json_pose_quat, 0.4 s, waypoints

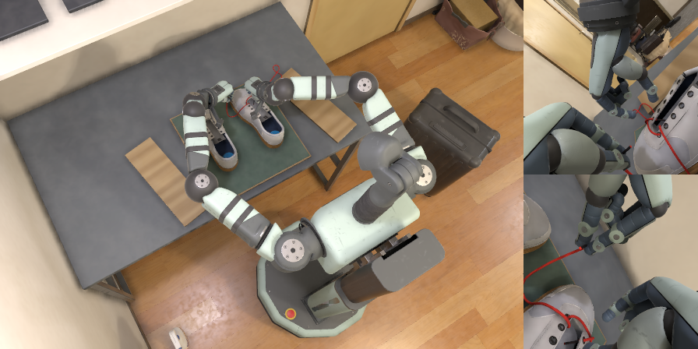R 616 -8 890, 9 -12 -99, 99 14 7, 16, tips 13 19 105, 13 59 105, 5 36 62, -8 34 56. L 635 75 913, 7 -28 -96, -33 90 -29, 0, tips 11 -35 106, 14 -45 106, 5 -38 54, -8 -36 48. Base. Camera -35 455 2260, 26 -23 -94, -52 -85 6
{"right": {"position": [0.616, -0.008, 0.890], "rotation": [0.073, 0.655, 0.751, -0.017], "gripper": 0.016, "thumb": [0.013, 0.019, 0.105], "index": [0.013, 0.059, 0.105], "middle": [0.005, 0.036, 0.062], "ring": [-0.008, 0.034, 0.056]}, "left": {"position": [0.635, 0.075, 0.913], "rotation": [0.011, -0.172, 0.974, -0.147], "gripper": 0.000, "thumb": [0.011, -0.035, 0.106], "index": [0.014, -0.045, 0.106], "middle": [0.005, -0.038, 0.054], "ring": [-0.008, -0.036, 0.048]}, "base": [0.000, 0.000, 0.000]}

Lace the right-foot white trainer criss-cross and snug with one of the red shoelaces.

{"right": {"position": [0.616, -0.008, 0.879], "rotation": [0.076, 0.671, 0.737, -0.022], "gripper": 0.007, "thumb": [0.013, 0.024, 0.104], "index": [0.013, 0.052, 0.105], "middle": [0.005, 0.036, 0.061], "ring": [-0.008, 0.034, 0.055]}, "left": {"thumb": [0.013, -0.047, 0.102], "index": [0.015, -0.034, 0.103]}}
